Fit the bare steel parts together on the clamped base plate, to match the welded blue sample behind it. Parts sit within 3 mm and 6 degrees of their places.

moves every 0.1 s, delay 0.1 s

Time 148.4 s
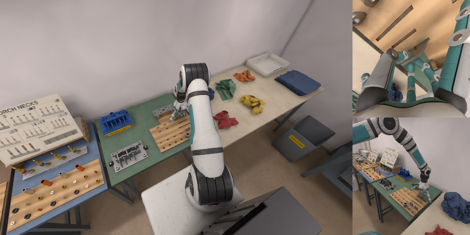C552 R509714431500600500451500587018t500483647i612464630m510514646r490514646l387463629e518578360

hold
hold
Rt500502500m499499500r501499500
Rt500506500m497496500r503496500
hold
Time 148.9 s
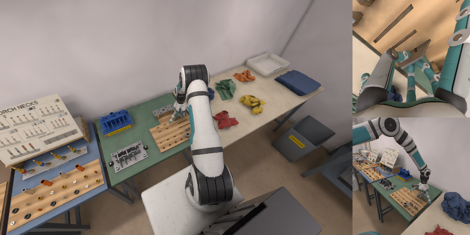C552 R509716431500600500451500587017t500483647i612464630m510513646r490514646l387463629e518580360

Rt500506500m497496500r503496500
Rt500506500m497496500r503496500
Rt500506500m497496500r503496500
Rt500502499m499499499r501498499
Rt500511492i499500501m494491493r506492493l503501502
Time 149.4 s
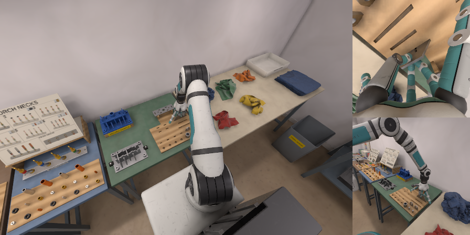C552 R509716431500600500451500587006t500491648i612464630m507510648r493510648l387463629e518580360

Rt500521485i496501504m488484487r511485487l506502505
Rt500527479i494502505m485480483r514481483l506502505
Rt500525481i493502506l506502505
R500492499i494502505l506502505
R500483499i494502505l506502505
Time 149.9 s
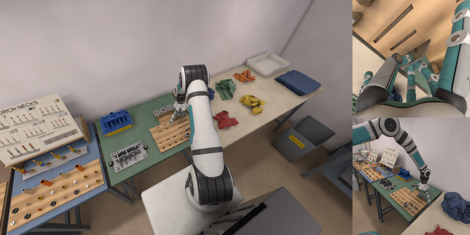C552 R509717431500600500451500587003t500493646i607465634m506508646r494508646l393465634e518580360

R497471496i494502504r513482485l506502504
R492465491500501500500i496501503l506502504
R486472486500507500500l507502504
R482485481500514500500i497501502l507502504
R477493476499517500500i499500500l507502504
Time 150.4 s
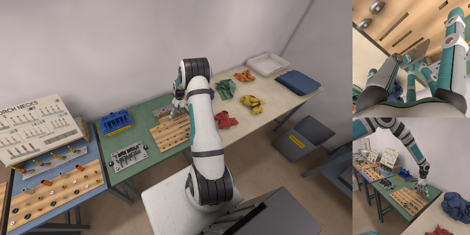C552 R505704427500600501455499589003t500493646i600467640m506508646r494508646l402468641e516570355

R472494472500518500500
R469495469500519500500i499501501l504501502
R469495468500519501500i495502503
R470494469500519501500i496502502
R470494469500519500500i499500500
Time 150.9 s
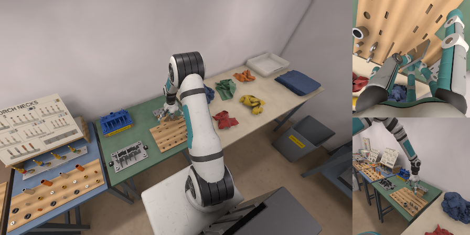C552 R490702413500600501487499599002t500493646i598468642m506508646r494508646l410471645e509562348

R469494468499519500500i498500501
R469495469499519501500i496501502
R469494469500519501500
R470494469500519500500
R470494469500519500500
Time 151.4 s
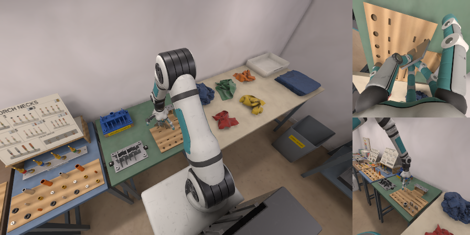C552 R473699396500600501523499597002t500493646i592470644m506508646r494508646l410471645e500556339

R469495469499519501500i498501501
R469495469499519501500
R470494469500519501500
R470494469500519500500
R470494469500519500500
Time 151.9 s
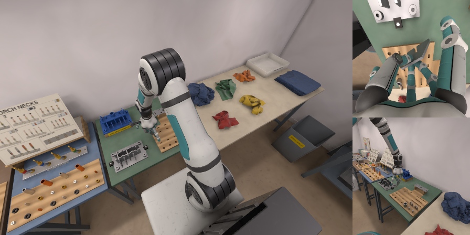C552 R456697379500600501556499583002t500493646i590471645m506508646r494508646l410471645e492552330

R470495469500519501500
R472495471500519501500
R478495477499518501500
R484497483499517501500
R486499484500512500500
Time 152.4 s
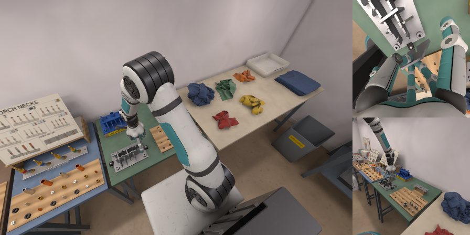C552 R441695364500600501581499559002t500493646i590471645m506508646r494508646l410471645e485550322

R485502484500506500500
R489505488m487480483
R495506494
R500504498
R501500499
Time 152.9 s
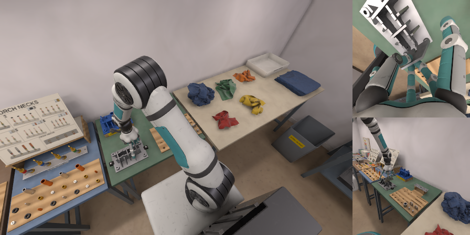C552 R434697358500600500587499549002t500493646i590471645m506508646r494508646l410471645e481552320

hold
hold
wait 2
R502498500
R503498501
hold
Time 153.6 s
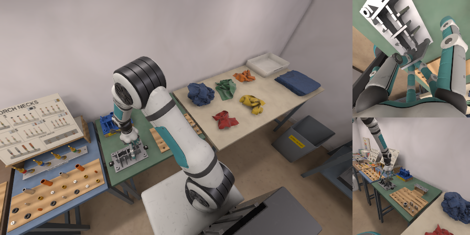C552 R434698358500600500587500549002t500493646i590471645m506508646r494508646l410471645e480552320

hold
hold
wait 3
R500502499
R499506498
R500509498
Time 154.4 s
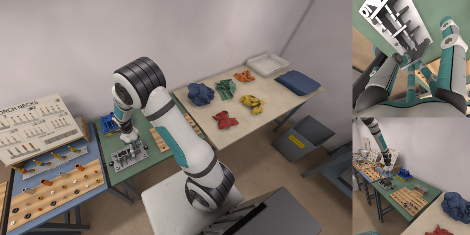C552 R434699358500600500587500549002t500493646i590471645m506508646r494508646l410471645e480552320

R501511499
R501514500
R501517500500501501500
R501514500
R502510500
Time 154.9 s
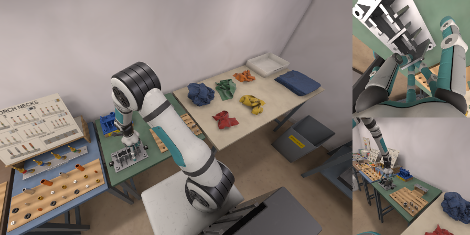C552 R434707358500600500588500548002t500493646i590471645m506508646r494508646l410471645e476557323

R502507500
R502507499
R501504499
hold
hold
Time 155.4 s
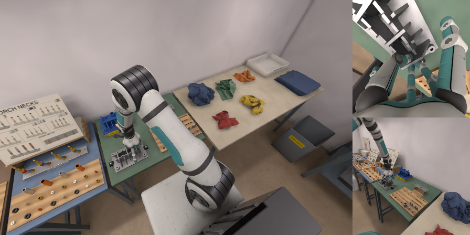C552 R434711358500600500588500548002t500493646i590471645m506508646r494508646l410471645e475560325

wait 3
Rt500519487i499500500m489483487r510486490l502501501
Rt500514492m492487491r507490494
Rt500510494m494490493r505493495
Rt500508495m495491494r504494496
Rt500507496m496493495r503496497
R501500500t500505497m497495497r502497498l499500500
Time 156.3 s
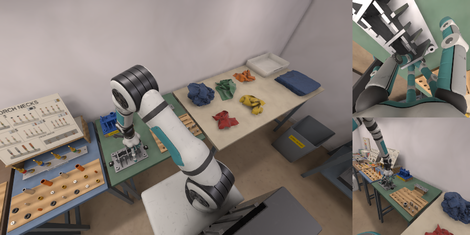C552 R434711358500600500588500548004t500491647i588471645m506509647r494509646l412471646e474560325

Rt500502499m499498499r501499499l499500500
R501499499t500501500m500499500r500499500l501500500
R501498499t500500499m501500500r499500500l501500500
Rt500500499m500500499r499500499
Rt500499499m501501499r499501499
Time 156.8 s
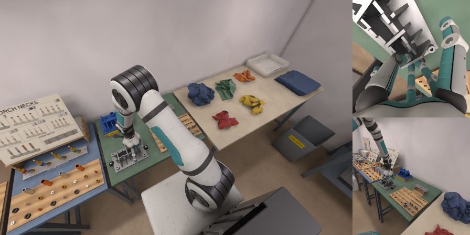C552 R434711358499600500588500548007t500490647i588471645m507510647r493510647l412471646e474561325

Rt500497500m502502500r498502500
Rt500496500i503499499m502502500r498503500l497499499
Rm502502500
Rm502502500
R502498500r497502501
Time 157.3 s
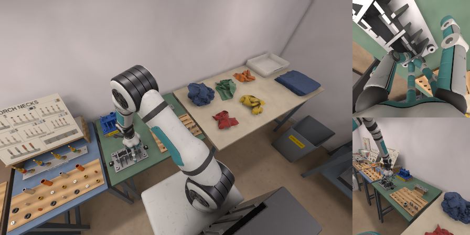C552 R434711358499600500588500548012t500486647i591470644m508511646r492512646l409471645e474560325

R503494503m503502501
R505489507500499500500t500497500i505498497m505504501r495504501l495498497
R508489515500497500500t500494500i512496493m505506501r495505501l488496493
R512491521500494500500t500491500i513496492m505507500r495507500l484495489
R512494521500489500500t500490500i514496490m505508500r495508500l486495489
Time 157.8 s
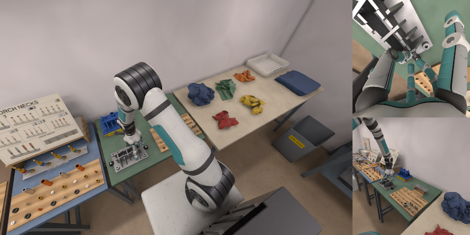C552 R436708362499600500586500551023t500482647i600467640m512516647r487516647l401468640e477559326

R510497519500484500500t500489500i510497492m506508500r494509500l491497493
R511499523501482500500t500489500m506509500r494509500l493498494
R515500529501482500500t500489500i504499496m507509500r493509500
R517499533500482500500t500489500m507510500r493510500
R518499534500482500500t500489500i502499498m507510500r493510500l497499497
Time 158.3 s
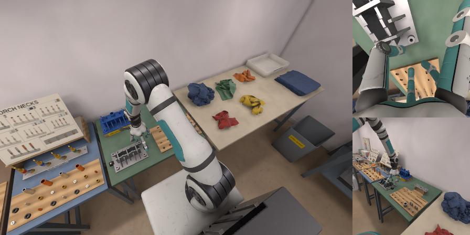C552 R442707376499600500567500574055t500465647i611464631m521528646r479529646l390464631e481560331

R518499535500482500500t500491500i504499496
R518500535500482500500i504499496
R517500535501482500500i502499498
R517500534501481500500i502499498
R517499534501481500500
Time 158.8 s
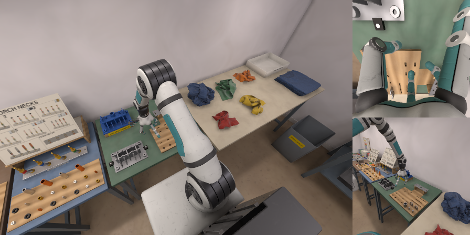C552 R451707395499600500538500593075t500454647i612464630m527537646r473537646l388464630e487565340

R518499534500482499500i501500499
R518499534500482500500
R518500534500482500500
R518500535501482500500
R517500535501482500500
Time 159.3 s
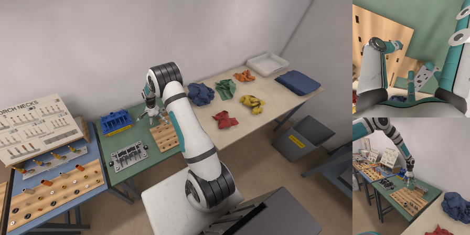C552 R460707414500600500504500600076t500454647i613464629m527537646r473537646l388464630e492572349

R517499534500482500500
R517499534500482500500
R517500533501482500500
R516500530501482500500
R512500523501483500500
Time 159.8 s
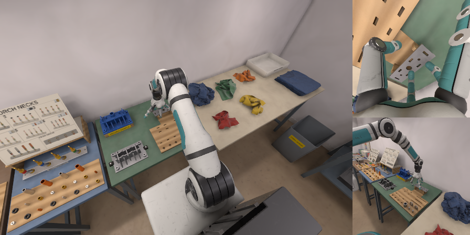C552 R469708432500600500470500595076t500454647i613464629m527537646r473537646l388464630e498581356

R509500517500484500500
R509502517500489500500
R510505520501495500500
R508508514
R504508506
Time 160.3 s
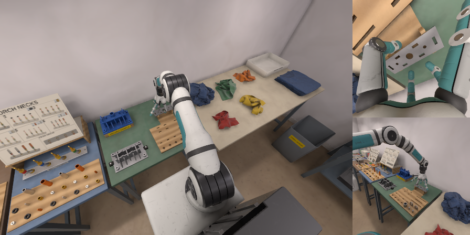C552 R474710443500600500451500587076t500454647i613464629m527537646r473537646l388464630e501591361

R501504501500500500500
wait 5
R500499499
hold
hold
hold
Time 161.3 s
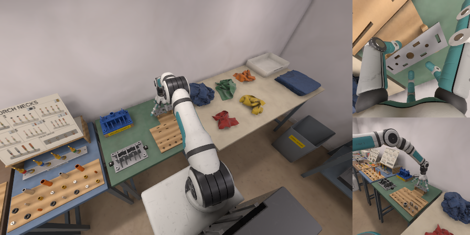C552 R474712444500600500451500587076t500454647i613464629m527537646r473537646l388464630e501594362

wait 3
R501505499
R501510500501499500500
R501512500
R501511500
R501507499
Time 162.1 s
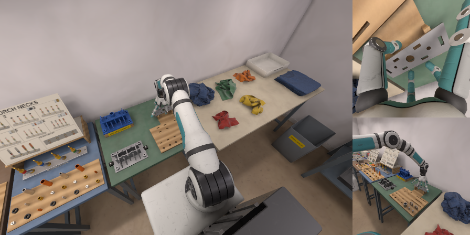C552 R474716444500600500450500587076t500454647i613464629m527537646r473537646l388464630e501597362

hold
hold
Rt500502500m499499500r501499500l499500499
Rt500505500m497496500r503496500
Rt500505500
Rt500505500m497496500r503496500
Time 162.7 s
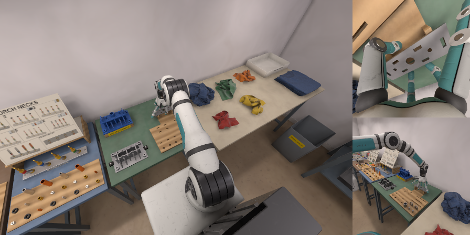C552 R474717444500600501450499587072t500456647i613464629m526536646r474536646l389464631e501598363

Rt500505500m497496500r503496500l498499498
Rt500505500r503496500
Rt500500499m500501500r503496500
Rt500504498i499500501m499498499r501498499
Rt500508497i496501503m496494498r503496498l502501501
Rt500513496i494502505m494491497r505493497l505502505
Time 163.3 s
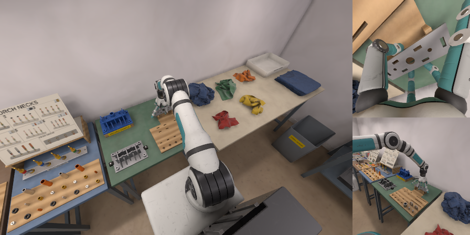C552 R474717444500600501450499587063t500461646i613464629m523533646r477532647l388464630e501598363

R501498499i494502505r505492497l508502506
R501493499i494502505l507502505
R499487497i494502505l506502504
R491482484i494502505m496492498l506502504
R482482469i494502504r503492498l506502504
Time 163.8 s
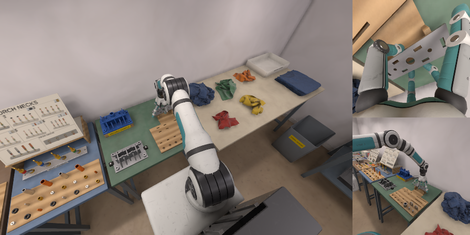C552 R474714443500600501450499587060t500463646i603467637m522532646r478532646l398467638e501596362

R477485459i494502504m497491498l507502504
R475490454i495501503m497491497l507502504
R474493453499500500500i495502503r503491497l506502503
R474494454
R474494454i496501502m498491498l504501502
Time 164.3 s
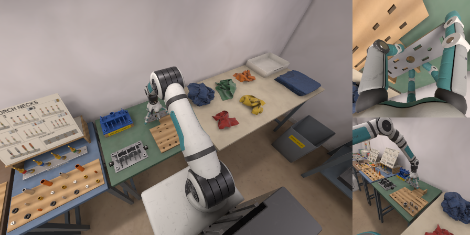C552 R461709420500600501451499587059t500462646i596469642m521532646r479531646l407470643e494579353

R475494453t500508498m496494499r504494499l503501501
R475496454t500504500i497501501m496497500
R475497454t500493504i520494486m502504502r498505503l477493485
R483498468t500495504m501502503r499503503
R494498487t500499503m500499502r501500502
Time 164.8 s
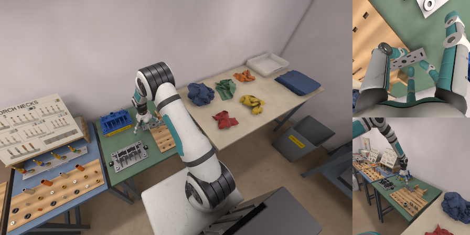C552 R446707396500600501450500587044t500471645i602467638m518525645r481525645l399467638e486568342

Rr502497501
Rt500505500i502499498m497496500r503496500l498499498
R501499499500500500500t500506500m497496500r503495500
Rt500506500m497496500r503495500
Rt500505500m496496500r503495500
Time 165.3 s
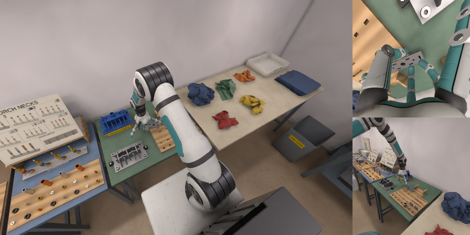C552 R446707395500600500451500587035t500476647i613464629m516521647r484521647l388463629e485567341

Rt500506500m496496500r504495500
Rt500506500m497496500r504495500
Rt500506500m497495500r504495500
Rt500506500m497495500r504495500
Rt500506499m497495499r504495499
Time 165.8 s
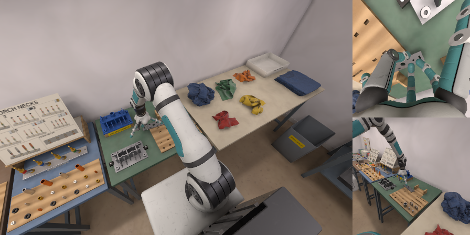C552 R446707395500600500451500587018t500485647i613464629m511515647r489514647l387463629e485567341

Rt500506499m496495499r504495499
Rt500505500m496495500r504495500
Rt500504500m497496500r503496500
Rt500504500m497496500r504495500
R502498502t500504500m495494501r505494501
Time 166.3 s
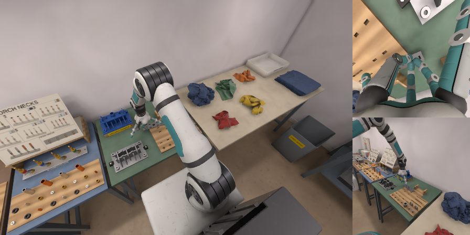C552 R446707395500600500451500587003t500493647i613464629m507509647r494508648l387463629e485567341

R504496506m495494501
R508499515500502500500t500495500m499501498r500502498
R512505525500506500500t500491499m502505496r498505496
R515513534500509500500t500490499m505510499r496508497
R516517538500510501500t500489500m506511500r494511499
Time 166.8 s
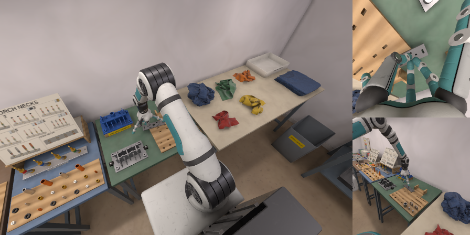C552 R449708403500600500456500590006t500488647i613464629m508508647r493508647l387463629e486570344

R515519535500509501500t500491500m505508500r494509500
R512518528500506500500
R508515517501503500500
R504511508501501500500
R502507502
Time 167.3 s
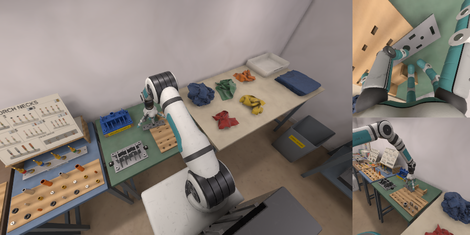C552 R455718418500600500466500594028t500477647i613464629m513518647r487518647l387463629e489583353

hold
hold
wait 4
R501504500
R501509500
R501511500
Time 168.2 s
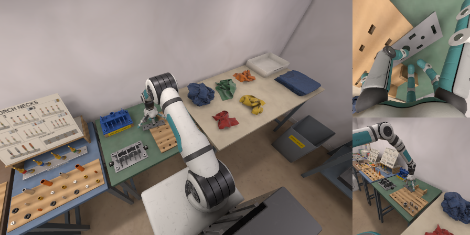C552 R455720418500600500466500594029t500477647i613464629m513518647r487518647l387463629e489586354

R501509499
R502504496
R503500493
R503497492
R504498491
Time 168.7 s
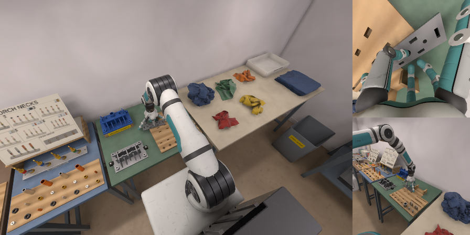C552 R455724417500600500466500594028t500479646i613464629m513518647r487518647l387463629e489588354

R504499490
R504500489t500495502
R504500489
R504500489t500491505
R504501489t500489505
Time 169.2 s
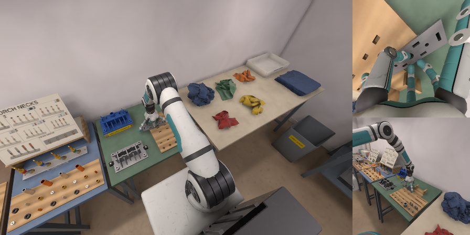C552 R456723413500600501466499594025t500484643i613464629m513518647r487518647l387463629e489584353

R503502490t500488506
Rt500487506
Rt500485506
Rt500485506
R502504497t500485506
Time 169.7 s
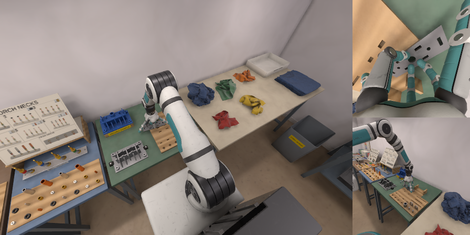C552 R457722410500600500466500594026t500482645i613464629m513518647r487518647l387463629e489582352

Rt500485506
Rr500501500
Rt500486505m500501500
hold
Rt500487504m500501500
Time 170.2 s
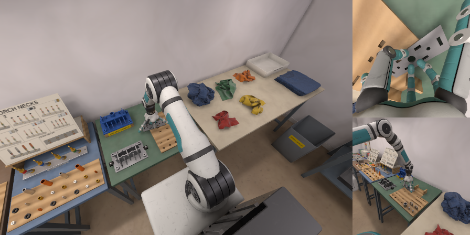C552 R457722411500600500466500594028t500478647i613464629m513518647r487518646l387463629e489582352

hold
hold
Rm500501500
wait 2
R502502498t500489504
R501499499
R500495501t500500501
R500491501t500506497m502502500r499502500
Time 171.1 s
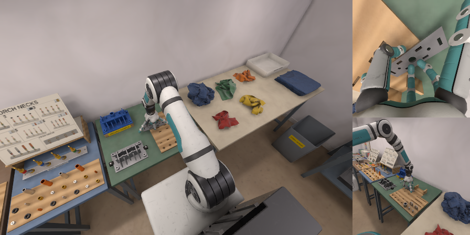C552 R457723410500600500466501594036t500466650i613464629m513519646r487518646l387463629e489582352

R501491501499500500500t500504496m504505500r496505500
R501493502498500499500t500498497m505507500r495507500
R500496503496499498500t500493499m506509500r493509500
R500499502494499497500t500490500m507509500r493509500
R500500503493499497500t500490500m507509500r493510500
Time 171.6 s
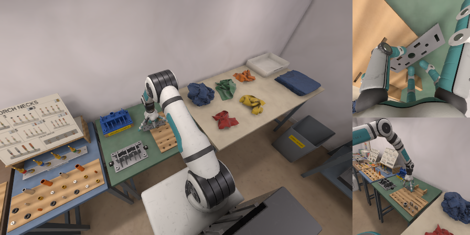C552 R457719411502600497466504594046t500468647i613463629m518525646r482525646l387463629e489582352

R500500503493499496500t500489500m507509500r493510500
R500500503493499496500t500493500r495507500
R500500503493499497500
R500500502494499497500
R500499502496499498500
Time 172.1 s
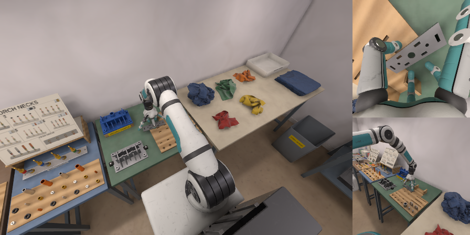C552 R456720412509598484465518592075t500454647i613463629m526536646r473537646l387463629e488591355

R500499501498500499500
hold
R501500499500500500500
hold
hold
hold
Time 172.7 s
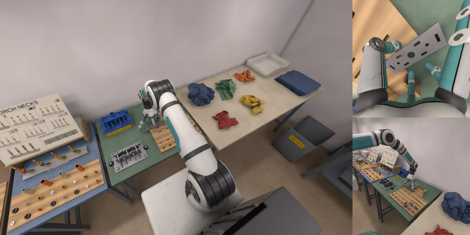C552 R456720413511597480465523591075t500454647i613463629m527537646r473537646l387463629e487594356

hold
hold
R502499500
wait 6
R501504499499499500500
R501509499499498500500
R501511499499498500500
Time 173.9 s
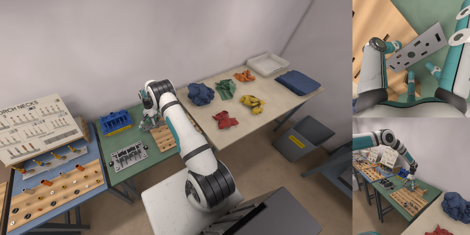C552 R456720413511597479464523590075t500454647i613463629m527537646r473537646l387463629e487595356

R501509498
R502505496
R504501493
R505500491
R505499491
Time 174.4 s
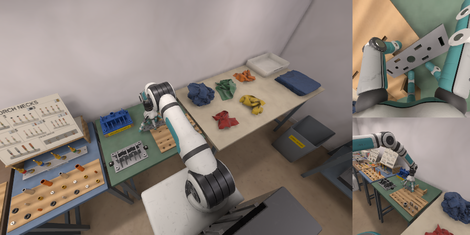C552 R457725411512597479463524590075t500454647i613463629m527537646r473537646l387463629e487597356

R505499490m500499501
R505499490r500497500
R505497490
R505496490r500495500
R504495492
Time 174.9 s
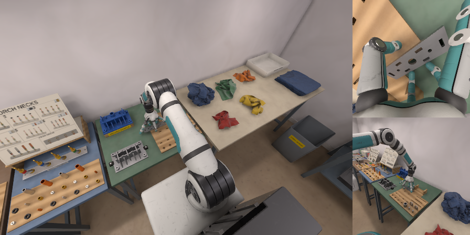C552 R459724407511597479463524590078t500454647i613463629m527538647r473540647l387463629e487592355

R504495493r500494500
R503494496m500498499r501493499
R501493498t500502500r500497499
R501492500500500500500t500505500m500498499r499499499
R500492500501500500500t500509500r500501500
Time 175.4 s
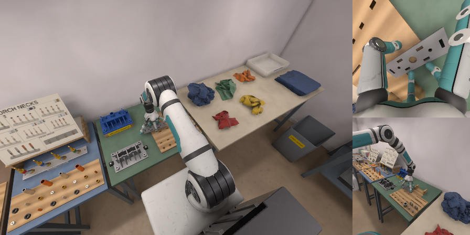C552 R460721405511597479463523590077t500455647i613463629m527538647r472538647l387463629e488589354

R500494501503500501500t500510500
R500496502505500503500t500511500
R500498503506500504500t500511500
R500499503506500503500t500511500
R500499503506500503500t500502499i499500501m498497500r502497500
